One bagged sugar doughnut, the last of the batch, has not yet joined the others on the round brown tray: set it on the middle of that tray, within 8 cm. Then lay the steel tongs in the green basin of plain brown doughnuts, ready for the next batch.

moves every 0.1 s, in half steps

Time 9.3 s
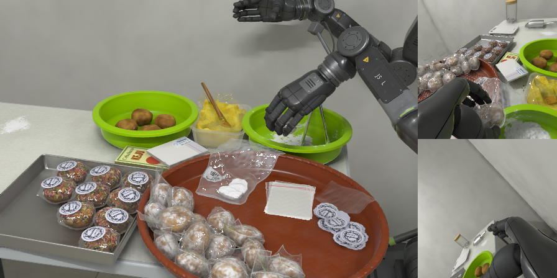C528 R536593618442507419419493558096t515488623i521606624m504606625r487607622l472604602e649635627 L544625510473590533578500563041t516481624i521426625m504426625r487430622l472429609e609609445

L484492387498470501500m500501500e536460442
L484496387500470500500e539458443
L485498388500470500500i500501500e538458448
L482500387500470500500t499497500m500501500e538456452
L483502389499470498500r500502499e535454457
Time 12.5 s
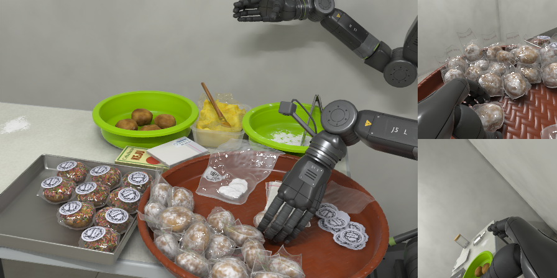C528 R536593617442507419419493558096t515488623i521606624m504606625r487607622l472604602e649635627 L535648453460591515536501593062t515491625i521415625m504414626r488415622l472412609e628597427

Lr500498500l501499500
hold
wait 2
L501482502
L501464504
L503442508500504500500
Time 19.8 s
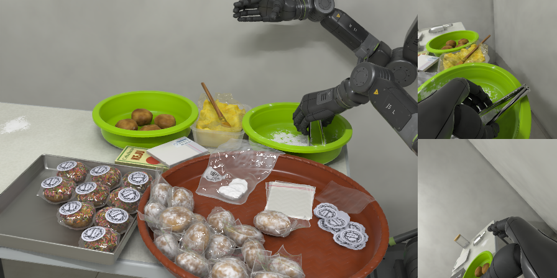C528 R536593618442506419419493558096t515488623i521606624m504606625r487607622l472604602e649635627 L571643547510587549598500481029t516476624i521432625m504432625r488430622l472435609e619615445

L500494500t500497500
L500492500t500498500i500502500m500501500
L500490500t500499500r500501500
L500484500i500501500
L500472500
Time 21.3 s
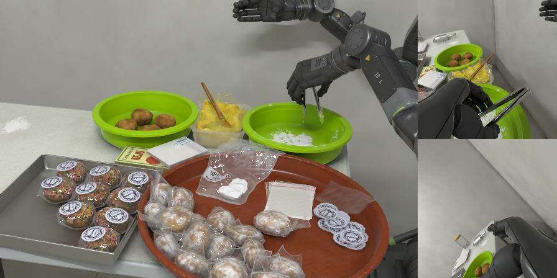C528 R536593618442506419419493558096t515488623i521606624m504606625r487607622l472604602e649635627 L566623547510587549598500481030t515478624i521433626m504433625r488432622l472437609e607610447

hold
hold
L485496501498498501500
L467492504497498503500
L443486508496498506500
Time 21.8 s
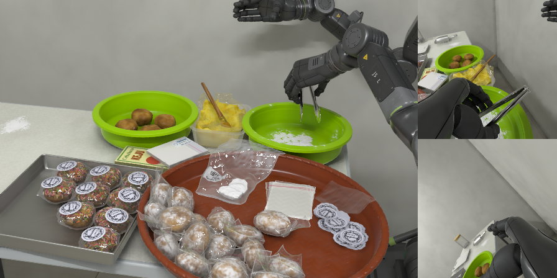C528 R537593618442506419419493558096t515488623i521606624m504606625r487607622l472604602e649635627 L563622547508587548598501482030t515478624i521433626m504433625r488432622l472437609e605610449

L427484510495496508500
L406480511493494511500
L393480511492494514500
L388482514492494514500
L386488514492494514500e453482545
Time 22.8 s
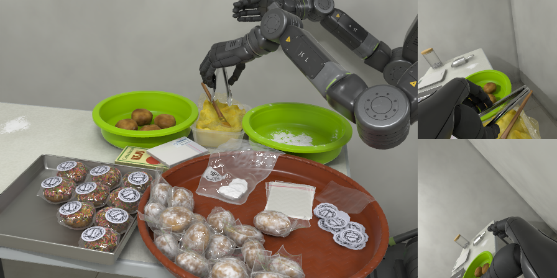C528 R536593618442507419419493558096t515488623i521606624m504606625r487607622l472604602e649635627 L509618553487592537598518489030t515478624i521433626m504433625r488432622l472437609e584602471

L386500514492492514500
L386500514492492514500
L388506514492494514500
L393524511492494514500
L405544509494494513500
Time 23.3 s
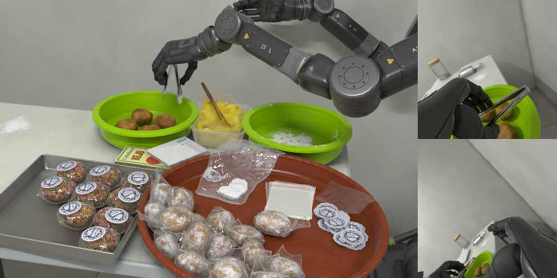C528 R536593618442507419419493558096t515488623i521606624m504606625r487607622l472604602e649635627 L480620557477593529596527492030t515478624i521433626m504433625r488432622l472437609e575594489

L432562506495494510500
L456568503497496510500
L479562501
L491552499
L497542499499498503500
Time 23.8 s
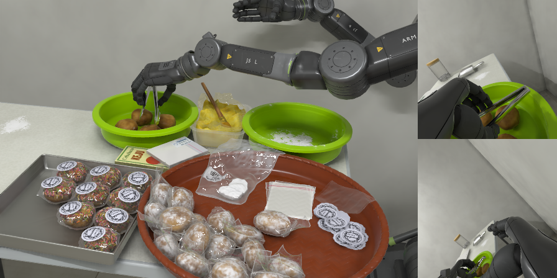C528 R536593618442506419419493558096t515488623i521606624m504606625r487607622l472604602e649635627 L469635558471592527595532494030t515478624i521433626m504433625r488432622l472437609e574593503

L501532497
L502518499
hold
hold
hold
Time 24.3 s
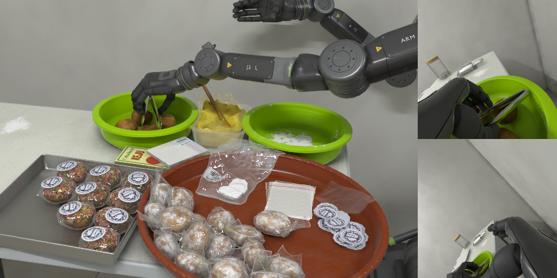C528 R536593618442506419419493558096t515488623i521606624m504606625r487607622l472604602e649635627 L469640558470592526594532495030t515478624i521433626m504433625r488432622l472437609e575593506

hold
hold
L504496499
hold
hold
hold
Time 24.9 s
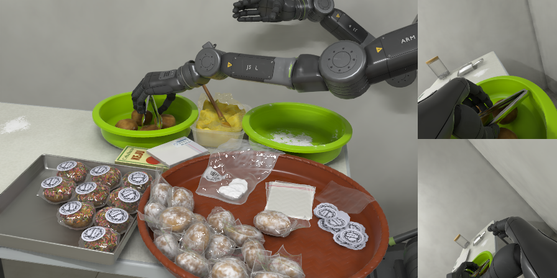C528 R536593618442506419419493558096t515488623i521606624m504606625r487607622l472604602e649635627 L469640558470592526594532495030t515478624i521433626m504433625r488432622l472437609e575593505

Lt500499500
Lt500499500i500499500
Lt500501500m500499500r500499500l500499500
Lt500501500i500498500m500498500r500498500l500498500
Lt500502500i500498500m500497500r500497500l500497500
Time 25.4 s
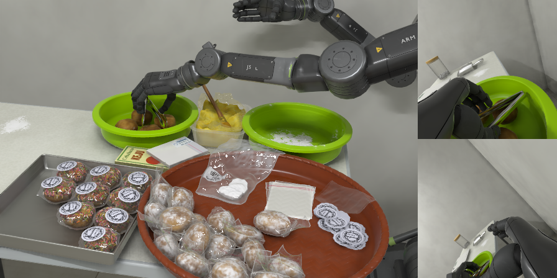C528 R536593618442506419419493558096t515488623i521606624m504606625r487607622l472604602e649635627 L469640558470592526594532495035t515481625i521431626m504431625r488430622l472436609e575593505

Lt500502500i500497500m500497500r500496500l500497500
Lt500507500i500490500m500490500r500491500l500489500
Lt500509500i500488500m500488500r500488500l501485500
Lt500506500r500491500l500486500
Lt500502500l500492499
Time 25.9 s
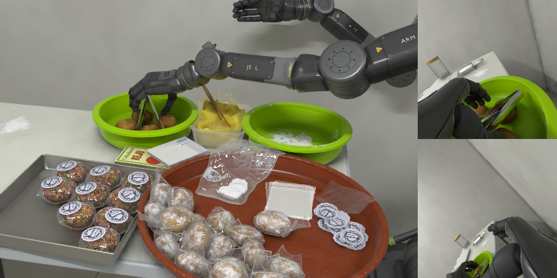C528 R536593618442506419419493558096t515488623i521606624m504606625r487607622l472604602e649635627 L469640558470592526594532495055t515489625i521419626m504419625r488418622l472419610e575593505

Ll500495500
Ll500497500
L504488499
L504474499e494494483
L507454495
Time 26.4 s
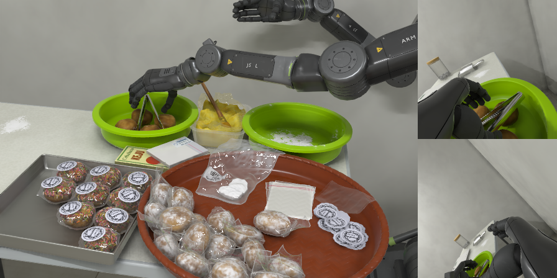C528 R536593618442506419419493558096t515488623i521606624m504606625r487607622l472604602e649635627 L469637558470592526594532495056t515489625i521418626m504418625r488417622l472415609e574593504

L512438493
L526424490t500505500i500494500m500494500r500494500l500495499
L548416485t500511500i500489500m500488500r500489500l500492499
L566418478t500514500i500487500m500486500r500487500l500491497
L575426472
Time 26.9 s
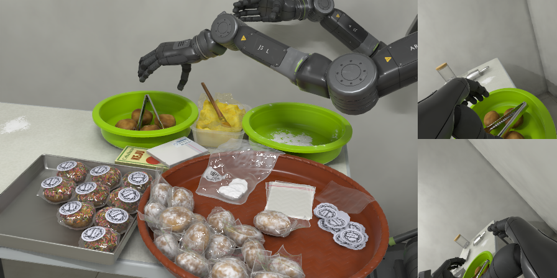C528 R536593618442506419419493558096t515488623i521606624m504606625r487607622l472604602e649635627 L479618554469592526594533495080t515501625i521406626m504405626r488405622l472407607e575595489

L574438475l500496499
L565446478l500498500e510500445
L551458483e506494459
L536470487499502498500l500499500
L521482492
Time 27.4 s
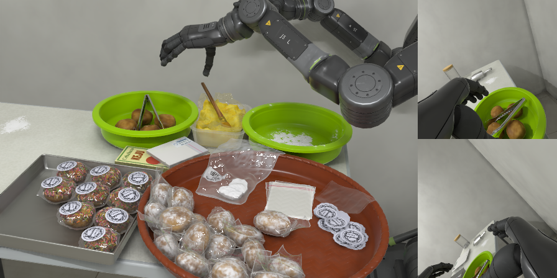C528 R536593618442506419419493558096t515488623i521606624m504606625r487607622l472604602e649635627 L492608549470592526594533494085t515504625i521404626m504403625r488403622l472403606e577596477

L511492496
hold
L502498499
hold
hold
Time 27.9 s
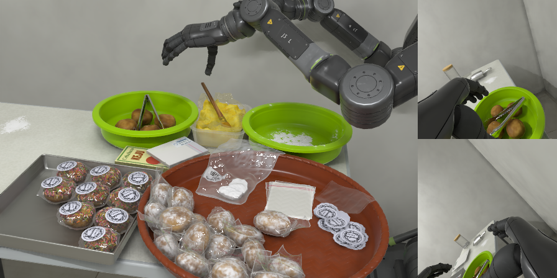C528 R536593618442507419419493558096t515488623i521606624m504606625r487607622l472604602e649635627 L493607549470592526594532494085t515504625i521404626m504403625r488403622l472403606e578595476

hold
hold
hold
hold
hold
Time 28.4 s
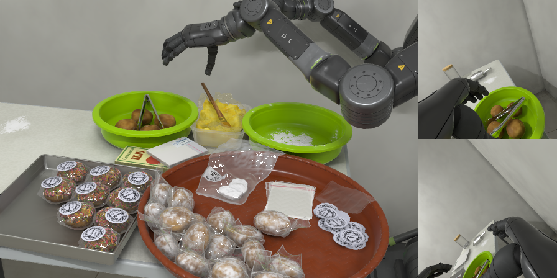C528 R536593618442506419419493558096t515488623i521606624m504606625r487607622l472604602e649635627 L493607549470592526594532494085t515504625i521404626m504403625r488403622l472403606e578595476

done
